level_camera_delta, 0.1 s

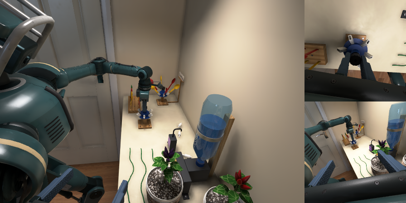R -104 301 179, 21 24 95, 98 -2 -21, 110. L -25 494 741, 0 100 0, -3 0 -100, 26. Base. Camera 619, 2 52 85, 100 -4 0

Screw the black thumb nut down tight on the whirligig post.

R500500500 L500500501501500500494 B500500500
